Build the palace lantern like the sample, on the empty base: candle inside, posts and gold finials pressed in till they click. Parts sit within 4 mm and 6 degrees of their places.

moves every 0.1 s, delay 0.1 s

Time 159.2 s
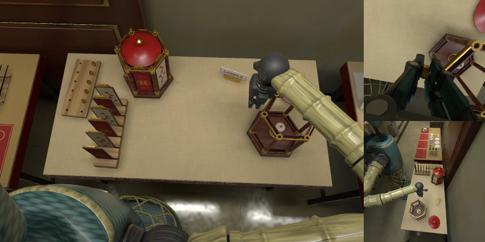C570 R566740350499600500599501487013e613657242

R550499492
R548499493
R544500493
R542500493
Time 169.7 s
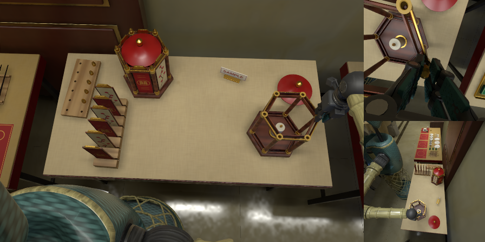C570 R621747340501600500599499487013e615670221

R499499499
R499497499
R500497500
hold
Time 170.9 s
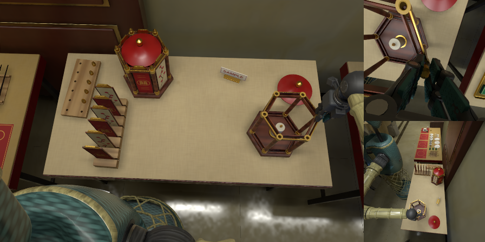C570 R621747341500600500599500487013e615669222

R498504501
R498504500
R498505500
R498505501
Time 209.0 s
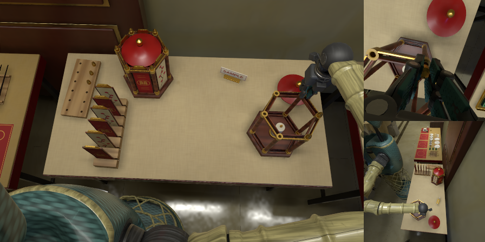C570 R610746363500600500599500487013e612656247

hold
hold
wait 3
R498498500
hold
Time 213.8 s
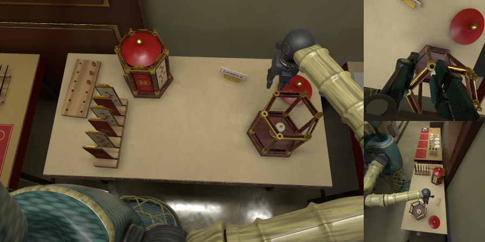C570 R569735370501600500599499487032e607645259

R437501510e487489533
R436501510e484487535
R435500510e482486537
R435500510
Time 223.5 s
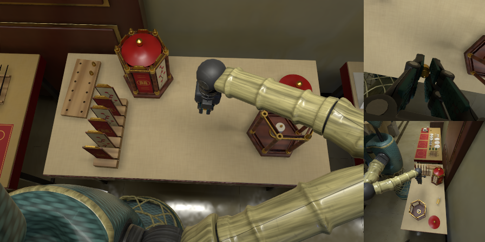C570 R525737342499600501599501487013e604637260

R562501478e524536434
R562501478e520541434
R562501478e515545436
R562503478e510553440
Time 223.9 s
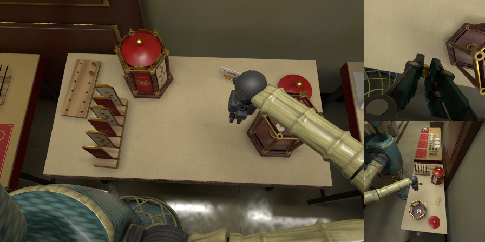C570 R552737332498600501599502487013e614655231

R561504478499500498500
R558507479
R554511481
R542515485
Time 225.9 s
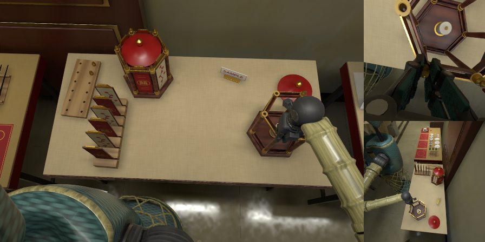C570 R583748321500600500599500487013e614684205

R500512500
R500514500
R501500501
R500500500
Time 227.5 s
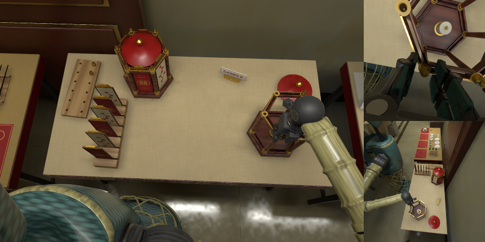C570 R583744321500600500599500487032e614684205

R470479513
R455486520
R445492524
R439495526
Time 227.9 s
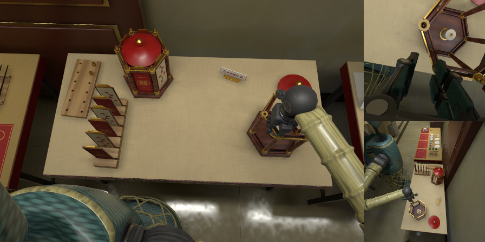C570 R566738329501600500599499487032e615665221

R438497527
R438499526
R440500526
R441500526501500502500e479467563
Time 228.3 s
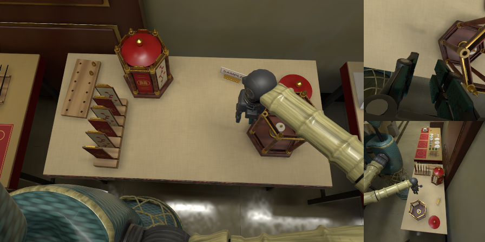C570 R543737339501600499599498487032e608641250

R442500526e475473563
R440500527e471476564
R439500528
R439500528
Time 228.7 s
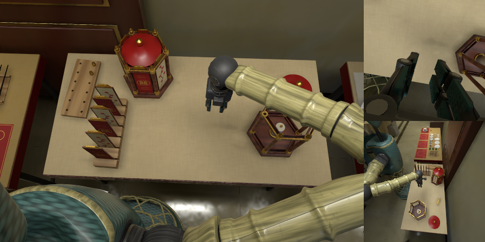C570 R518737350501600500599499487032e595630278

R440499528
R441499528
R441500529
R440500529e456497550
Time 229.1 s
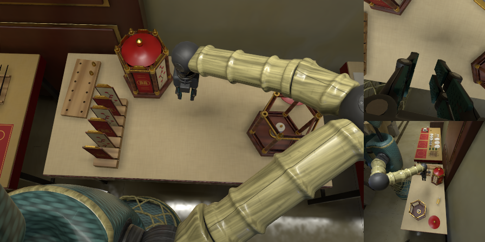C570 R493737362501600500599499487032e576623302

R440500529
R442500529
R442499530
R442500530
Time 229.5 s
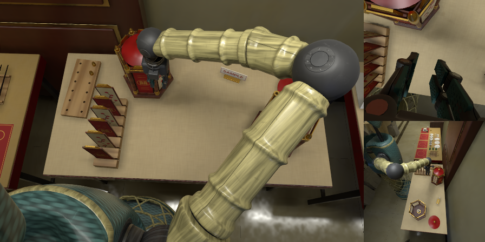C570 R468737374501600500599499487032e555623322

R442500531
R442500531
R442499531
R443499531
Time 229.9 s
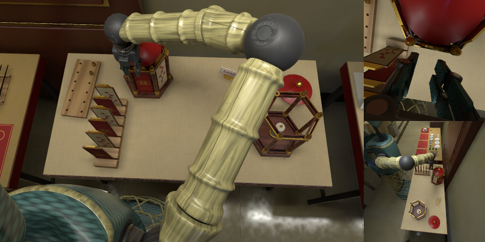C570 R440737388501600499599499487032e533625336

R443500532
R444501532
R444502532
R444508531
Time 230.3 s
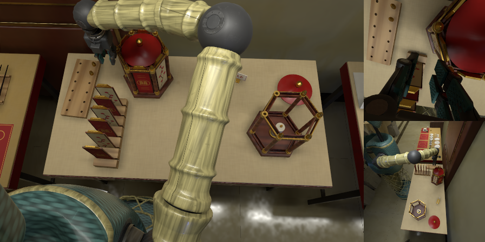C570 R418737400500600499599499487032e510632346

R447517530
R452530528
R458541525
R467550520
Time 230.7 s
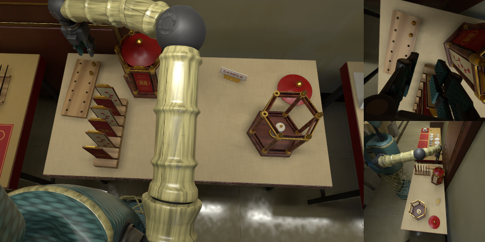C570 R396747412500600499599499487032e487646353

R475556515
R483560511
R488563508
R494559505
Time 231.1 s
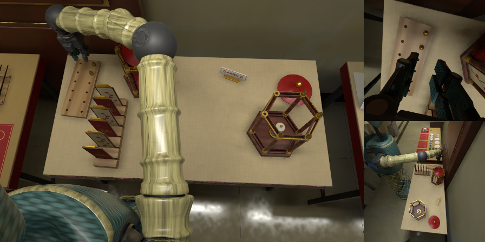C570 R385774418500600499599500487032e475666356

R497555503
R499541502
R501527502
R502513501
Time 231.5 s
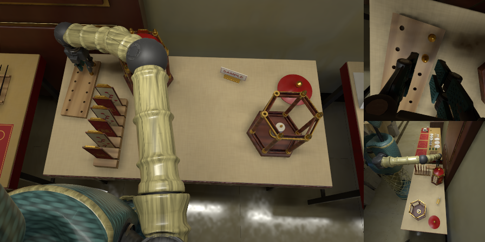C570 R384793419500600500599500487032e470679356

R501505500
hold
hold
R500508500
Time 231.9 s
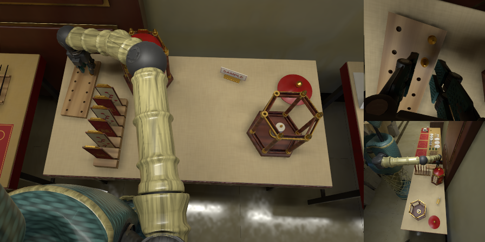C570 R384794419500600500599500487032e470680356

R501515500
R501520499
R500520499
R499516499
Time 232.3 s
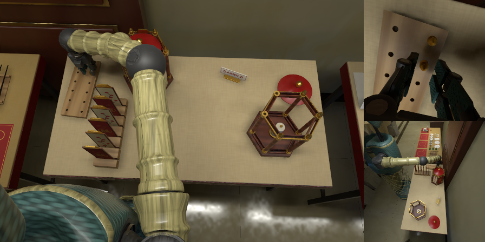C570 R385801419500600500599500487032e469685355

R500510500
R501505500
hold
R500500500
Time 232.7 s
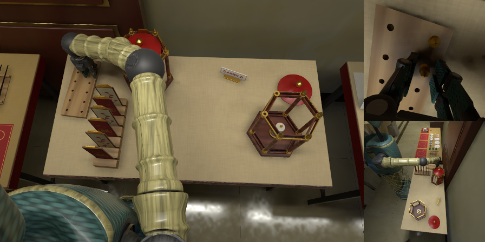C570 R385805419500600500599500487032e468688355

hold
R500500500500500500468
hold
hold
hold
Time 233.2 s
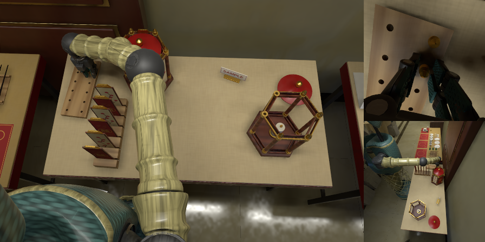C570 R385805419500600500599500487013e468688355

R500497500
R500487500
R500474499
R501459499
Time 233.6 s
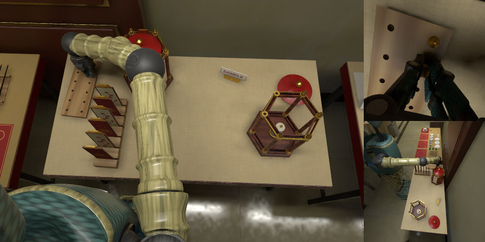C570 R385799419500600500599500487013e470683356

R502447498
R503441498
R505438497e515454498
R508437495
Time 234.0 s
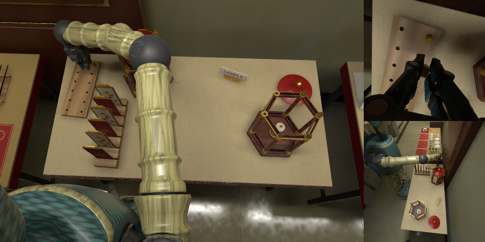C570 R386778418500600501599500487013e476666356

R512437493
R516439490
R522442488
R529448483
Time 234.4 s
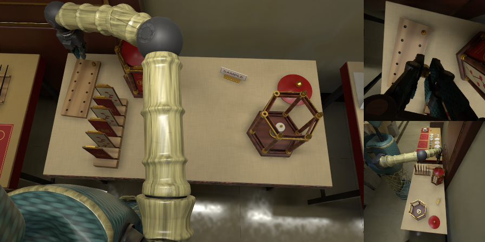C570 R393749414500600501599500487013e487646353

R536455478
R545468474
R552481471
R557492471
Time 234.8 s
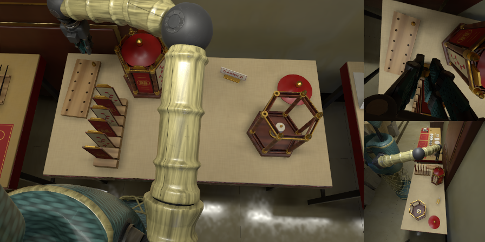C570 R411734403500600501599500487013e508632346

R558498473
R559501476
R560501478
R561501480
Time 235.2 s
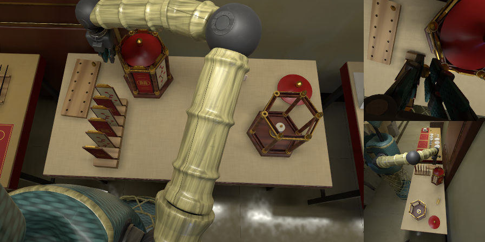C570 R437734393500600501599501487013e531626337

R561501481
R562501483
R563500484
R563501485
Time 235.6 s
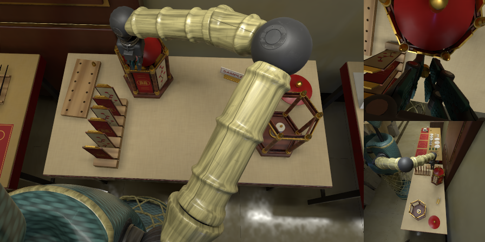C570 R460734386499600501599501487013e553625324

R563500486
R563501486
R562500487
R562500488
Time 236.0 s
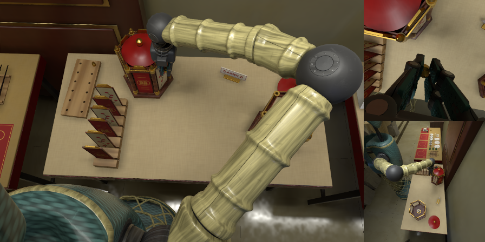C570 R490734380499600501599501487013e573626308

R563500489
R563500489e537513459
R563500489e535514458
R563501490e531515459
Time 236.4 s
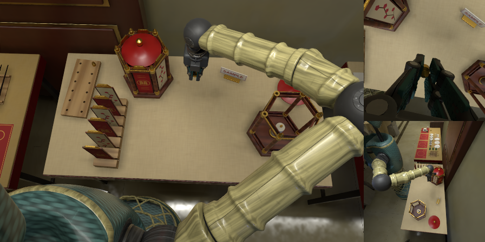C570 R514734375499600500599501487013e590631289

R562500490
R562499490
R562500490
R563501491
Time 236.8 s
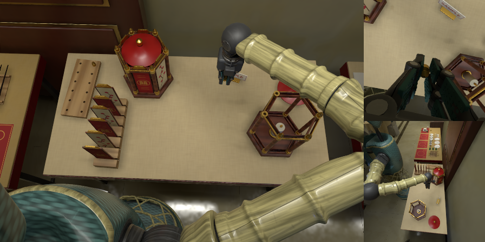C570 R544734371499600500599501487013e601637271

R563501491
R563504490
R560508490
R554514492500500498500
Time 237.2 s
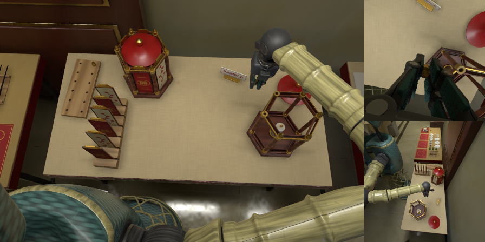C570 R568735367499600500599501487013e608644257

R546519494e508518484
R529522496
R512520499
R502512500
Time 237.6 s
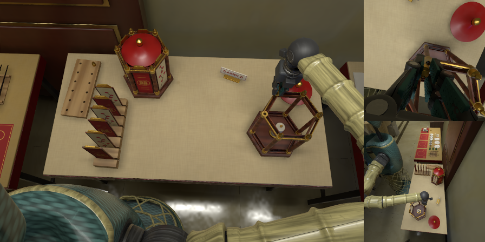C570 R585745364500600500599500487013e610650253

hold
hold
hold
hold
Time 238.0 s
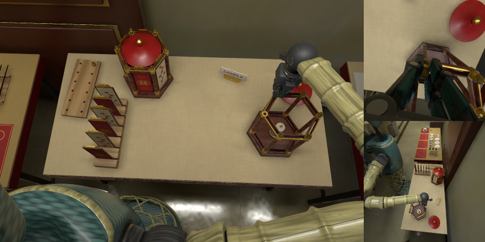C570 R585746364500600500599500487013e610650253

hold
hold
R498499501
hold
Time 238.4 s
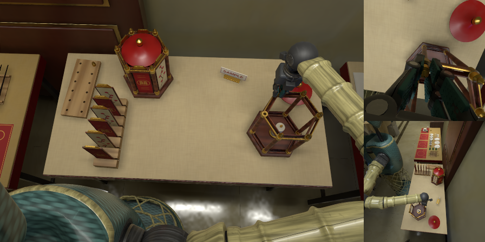C570 R585746365500600500599500487013e610650253

R499500500
hold
hold
R499500500
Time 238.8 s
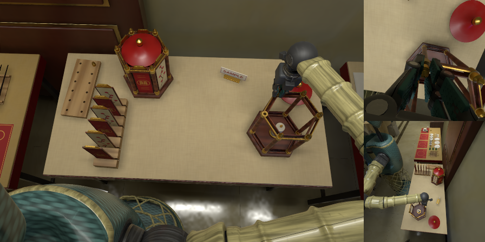C570 R585746365500600500599500487013e610650253

R500502500
R501504499
R500505499
R499505499
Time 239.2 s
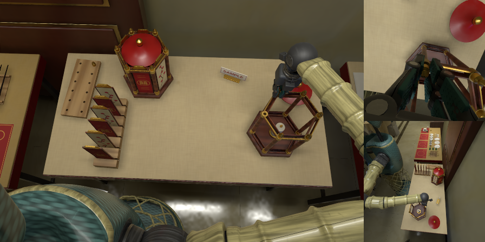C570 R585748364500600500599500487013e610651253

R499505500
R499505500
R499507500
R500509500
